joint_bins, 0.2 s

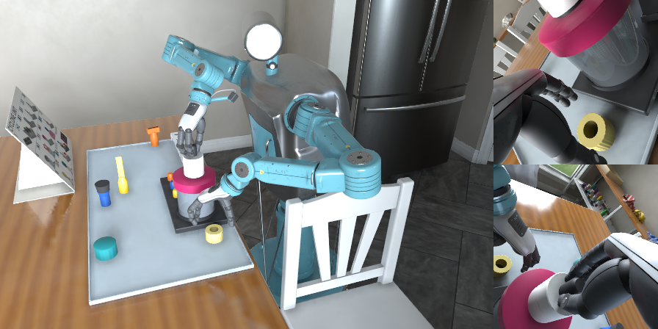R joints 130 -2 -89 97 78 -71 70, 451 154 234, 3 1 -100, 80 59 3, 16, tips 15 28 124, 21 60 126, 4 60 125. L joints 117 87 -112 136 70 -48 22, 437 279 67, -1 1 -100, -83 56 1, 89, tips 15 5 124, 21 -99 126, 4 -99 125. Torso joints 167. Base. Camera 728 1234 804, -33 -81 -49, -92 38 0

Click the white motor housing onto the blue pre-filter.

124 128 125 131 123 130 132 3 128 128 128 128 128 128 128 128 128 128 128 128 128 128 128 128 236 128 128 128 128 128 128 128 128 128 128 128 128 128
